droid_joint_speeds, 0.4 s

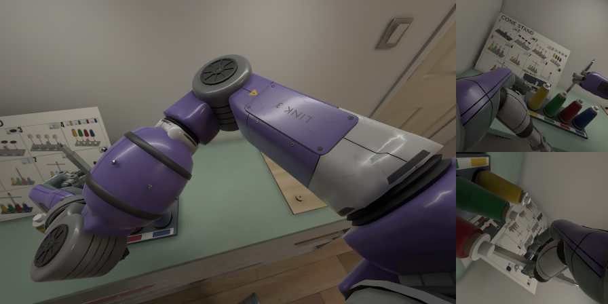R joints 120 -1 -112 113 6 -89 31, 503 143 198, 92 -28 -27, 30 96 1, 7, tips 16 36 124, 24 57 125, 7 58 125, -10 42 56. L joints 136 119 -119 104 147 -55 -16, 337 395 175, 6 -86 -50, -100 -7 0, 96, tips 15 12 123, 21 -106 124, 4 -106 125, -13 -107 122. Torso joints 408. Base. Head -29 46. Camera 165 -39 490, 61 -34 -72, -48 -87 0

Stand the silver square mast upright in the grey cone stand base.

[-0.12, 0.00, -0.01, -0.05, -0.10, 0.00, -0.03, 1.00, 0.003, 0.001, 0.002, 0.000, 0.000, 0.000, 0.000, 0.000, 0.000, -0.003, 0.003, -0.003, 0.00, 0.00, -0.02, -0.01, 0.00, 0.00, -0.01, 0.00, 0.000, 0.000, 0.000, 0.000, 0.000, 0.000, 0.000, 0.000, 0.000, 0.000, 0.000, 0.000, 0.005, 0.000, 0.000, 0.000, 0.00, 0.00]
